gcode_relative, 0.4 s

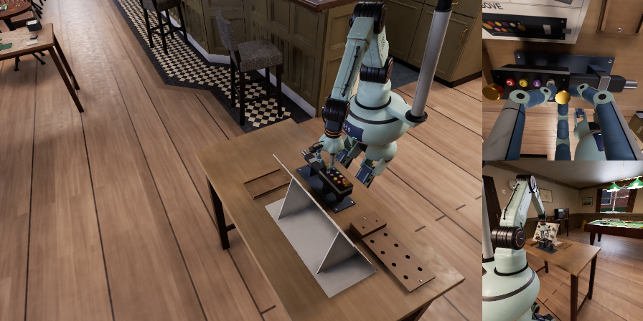R 423 243 134, 0 0 -100, -49 -87 0, 20, tips 0 -18 146, 16 9 146, -14 9 146. Base. Camera 1092 913 1003, -30 -68 -67, -88 47 -8

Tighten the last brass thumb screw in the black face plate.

G91 G1 X0.0 Y0.0 Z0.0 A0.0 B0.1 C-0.3 S22.8
M100 (thumb) 0.0 -16.1 6.8
M100 (index) 20.2 11.8 10.6
M100 (middle) -20.3 13.4 11.7
